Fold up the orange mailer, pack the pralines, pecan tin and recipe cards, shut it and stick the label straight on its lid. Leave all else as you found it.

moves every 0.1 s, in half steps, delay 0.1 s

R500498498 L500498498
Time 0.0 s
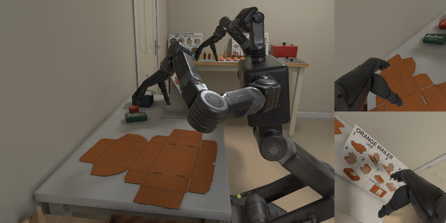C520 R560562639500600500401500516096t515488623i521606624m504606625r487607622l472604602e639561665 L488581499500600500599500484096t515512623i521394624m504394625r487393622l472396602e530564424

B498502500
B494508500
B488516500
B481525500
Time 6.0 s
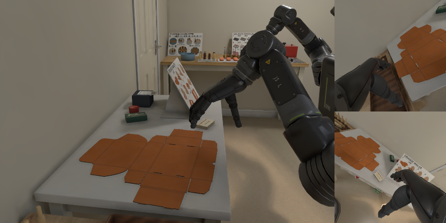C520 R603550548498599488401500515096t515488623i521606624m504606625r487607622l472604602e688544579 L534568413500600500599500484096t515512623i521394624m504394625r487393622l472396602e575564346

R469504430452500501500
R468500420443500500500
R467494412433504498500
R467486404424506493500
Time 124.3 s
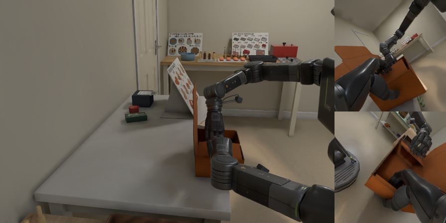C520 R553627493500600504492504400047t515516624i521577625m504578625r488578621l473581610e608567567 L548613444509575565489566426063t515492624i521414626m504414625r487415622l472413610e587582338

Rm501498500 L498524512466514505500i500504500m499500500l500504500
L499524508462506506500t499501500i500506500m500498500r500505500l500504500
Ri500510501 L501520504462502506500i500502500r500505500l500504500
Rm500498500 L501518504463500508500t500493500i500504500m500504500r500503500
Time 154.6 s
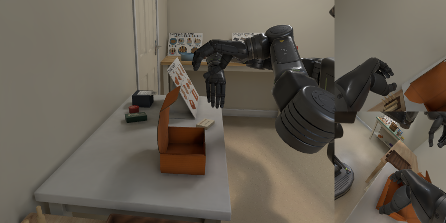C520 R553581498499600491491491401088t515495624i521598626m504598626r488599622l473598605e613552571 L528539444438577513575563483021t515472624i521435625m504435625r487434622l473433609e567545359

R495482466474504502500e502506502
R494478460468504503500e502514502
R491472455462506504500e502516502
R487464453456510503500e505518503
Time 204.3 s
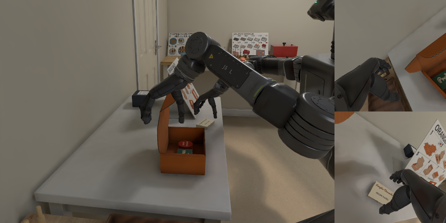C520 R549616553500600500416500554088t515495625i521599626m504598625r488599622l472598606e624564598 L499568423500600500598500482079t515500624i521406626m504406625r487406621l472405607e569548361

hold
hold
L502500500
R500500502 L502500500
L502500502
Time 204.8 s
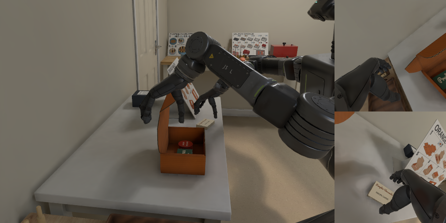C520 R549616553500600500416500554088t515495625i521599626m504598625r488599622l472598606e624564598 L500568424500600500598500483079t515500624i521406626m504406625r487406621l472405607e569548361

hold
hold
L502498498
hold
R500512498500502500500t500504500i500496500m500495500r500496500l500495502
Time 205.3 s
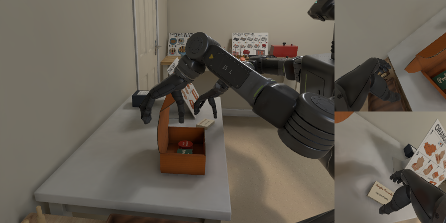C520 R549616553500600500416500554088t515495625i521599626m504598625r488599622l472598606e624564598 L500569424500600500598500483079t515500624i521406626m504406625r487406621l472405607e569548361

R497540494
R497556492500502500500t500504500i500496500m500495500r500496500l500495502e485516492
R499546494t500503500i500496500m500495500r500496500l500494501
R500528498t500504500i500496500m500495500r500496500
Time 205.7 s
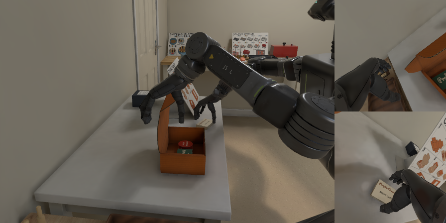C520 R548624553500600500417500555078t515500625i521593626m504592625r488594622l473589609e622566597 L499569424500600500598500483079t515500624i521406626m504406625r487406621l472405607e569548361

R502522500i500496500m500495500r500496500l499497500
R502516500t500503500i500496500m500495500r500496500l499501499
Rt500503500i500496500m500495500r500496500l499503498
Rt500503500i500496500m500495500r500496500l499503498
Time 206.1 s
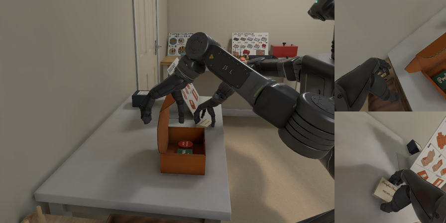C520 R548628553500600500417500555068t515504625i521588626m504586625r488589622l473582611e622567597 L500569424500600500598500483079t515500624i521406626m504406625r487406621l472405607e569548361

Rt500503500i500496500m500495500r500496500l499506498
Rt500503500i500496500m500495500r500495500l499508498
Rt500503500i500496500m500495500r500495500
Rt500503500i500496500m500495500r500495500
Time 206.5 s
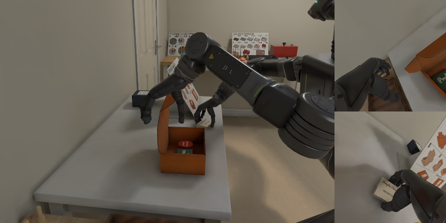C520 R548628553500600500417500555060t515507625i521583626m504580625r488584622l473588609e622567597 L500569424500600500598500483079t515500624i521406626m504406625r487406621l472405607e569548361

Rt500504500i500495500m500495500r500495500
Rt500499500i500495500m500500499r500495500
Ri500495500m500501500r500495500
Ri500495500r500495500
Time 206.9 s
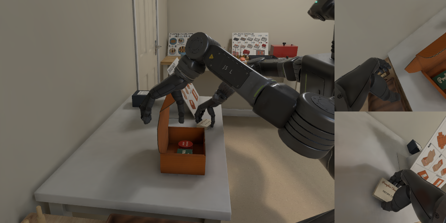C520 R548628553500600500417500555057t515507625i521578626m504579625r488578622l472590609e622567597 L500569424500600500598500483079t515500624i521406626m504406625r487406621l472405607e569548361

Rt500501500i500499500r500495500
Rt500510499i500497499m500497499r500499500
Rt501519499i500494499m500495499r500499499
Rt501522498i500490498m500494499r500496499l500499500
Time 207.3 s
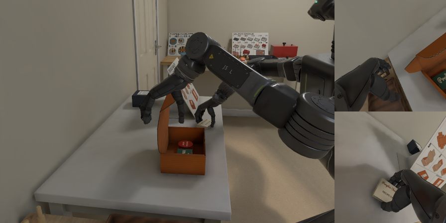C520 R548628553500600500417500555054t515508624i521577625m504578625r488577622l472590609e622567597 L500569424500600500598500483079t515500624i521406626m504406625r487406621l472405607e569548361

Rt500519498i500489498
Rt500521498i500486498m500493499r500496499
Rr500496499l500498500
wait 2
R502486500m500495499l500498500
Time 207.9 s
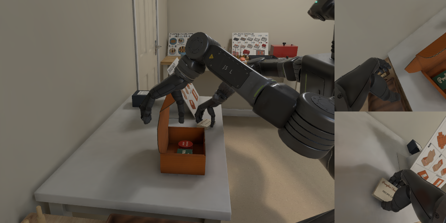C520 R548628553500600500417500555053t516508625i521576625m504576625r487576621l473587609e622567597 L500569424500600500598500483079t515500624i521406626m504406625r487406621l472405607e569548361

R502470500
R502450498
R502440498 L504496498
R502454500t499522498i499488498l500498500
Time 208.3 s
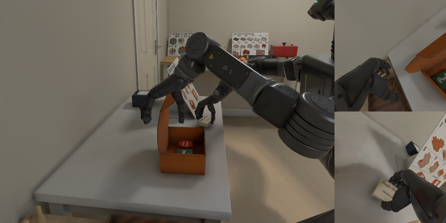C520 R548620552500600500417500555053t516508625i521576625m504576625r487576621l473585609e623565597 L500569424500600500598500483079t515500624i521406626m504406625r487406621l472405607e569548361

hold
L502498500
hold
Rl500499500
R494488479500496500500
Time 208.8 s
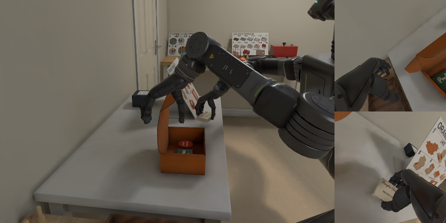C520 R548618553500600500417500555053t515508625i521576625m504576625r487576621l473583609e623564597 L500568424500600500598500483079t515500624i521406626m504406625r487406621l472405607e570548361

R483470439500490500500
R473454406500484502500e420496465
R472446392500482502500l500499500e411494458
R474446390500482502500e410488452
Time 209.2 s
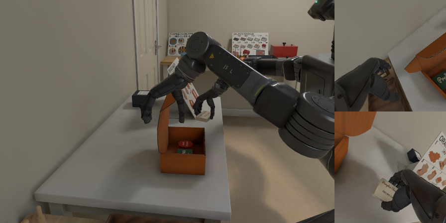C520 R543611538499600500412499548053t515508625i521576625m504576625r487576621l473582609e611564592 L500568424500600500598500483079t515500624i521406626m504406625r487406621l472405607e570548361

R476446392500482502500e411490443
R478448390500482502500e413486437
R476450392500484502500l500499500e416484431
R476454390500484500500e417482423
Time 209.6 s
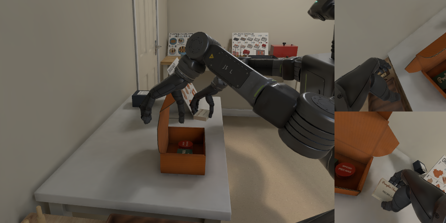C520 R538602518498600500407498537053t515508625i521576625m504576625r487576621l473582609e594562581 L500568424500600500598500483079t515500624i521406626m504406625r487406621l472405607e570548360

R474456390500484500500e422480418
R473462388500484500500e430482415
R469466387500484500500e436482409
R468474389500484500500l500499500e441484404
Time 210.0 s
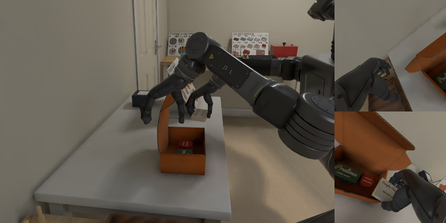C520 R532594496498600501404498528053t515508625i521576625m504576625r487576621l473581609e580558565 L500568423500600500598500483079t515500624i521406626m504406625r487406621l472405607e570548360

R464484389500486500500e449488405
R458496392498486500500e457494404
R452512395498486500500e465502405
R449534407498488500500t499522498r501497500l500498500
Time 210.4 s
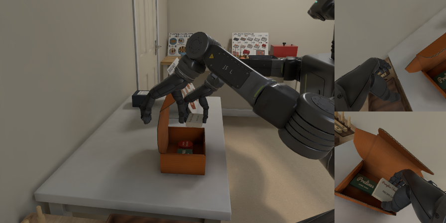C520 R524594475499600501402499518053t515508625i521576625m504576625r487576621l473580609e571556546 L500568423500600500598500483079t515500624i521406626m504406625r487406621l472405607e570548360

R445558420500488500500
R454556445500490500500
R475534475
Rr500496499l500498500
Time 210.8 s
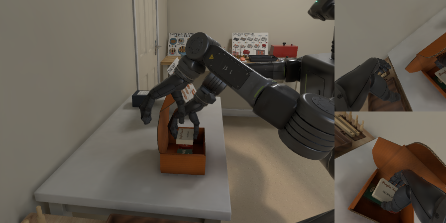C520 R515603463501600501401500512053t514508625i521576625m504576625r488576622l473578609e568561534 L499569423500600500598500483079t515500624i521406626m504406625r487406621l472405607e570548360

hold
hold
hold
hold
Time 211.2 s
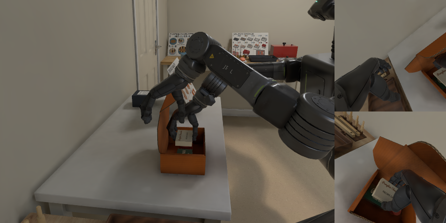C520 R515603463500600501401500512053t514508625i521576625m504576625r487576622l473577609e568561535 L500568423500600500598500483079t515500624i521406626m504406625r487406621l472405607e570548360

hold
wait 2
R504522504
R504548502
R504566502
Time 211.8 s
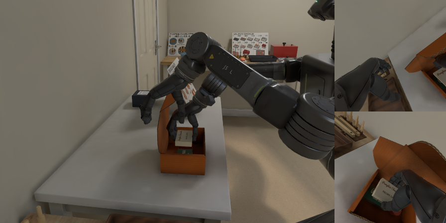C520 R515606463500600501401500512053t514508625i521576625m504576625r487576622l473577609e568564535 L500568423500600500598500483079t515500624i521406626m504406625r487406621l472405607e570548360

R502562500e504530500
R502546502500498500500
R502528502
R502516502
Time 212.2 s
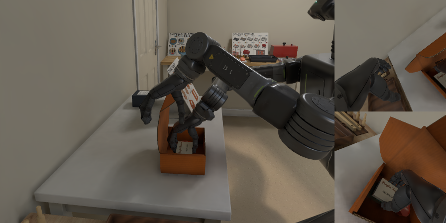C520 R515617463500600501401500511053t514508625i521576625m504576625r487576622l473577609e569568535 L500569423500600500598500483079t515500624i521406626m504406625r487406621l472405607e570548360

R502514502
hold
R502502502
hold
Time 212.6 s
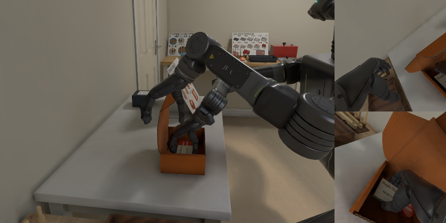C520 R515619463500600501401500511053t514508625i521576625m504576625r487576622l473577609e569569535 L500569423500600500598500483079t515500624i521406626m504406625r487406621l472405607e570548360

hold
hold
hold
L502496504
Rt501522497m501494498r500497500l500499500 L503496506
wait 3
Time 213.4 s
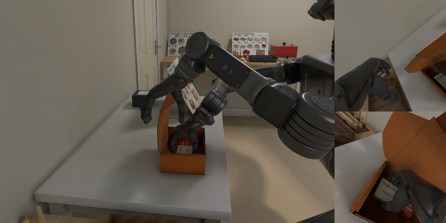C520 R515619463500600501401500511054t515507624i521577626m504577625r487576622l473575609e569569535 L500568424500600500598500483079t515500624i521406626m504406625r487406621l472405607e569548361

Rt500516499i500491499m500495499l500499500
Rt500505500i500497500m500498500r500499500
Rt500499500i500501500m500501500r500501500l500501500
Rt500499500i500501500r500502500l500502500
Rt500499500i500502500m500502500r500503500l500503500
Rt500498500i500502500m500503500r500503500l500504500
Rt500495500i500507500m500507500r500507500l500508500 L502498502
Rt500491500i500514500m500513500r500514500l500515499
Ri500514500m500513500r500514500l500514498
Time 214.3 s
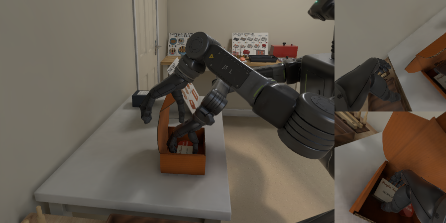C520 R516619463500600501401500511064t515503624i521582626m504582625r487583622l473583609e569569535 L500568424500600500598500483079t515500624i521406626m504406625r487406621l472405607e569548361

Rt500497500
Rt500501500l500503499
Rt500502500
R502494502
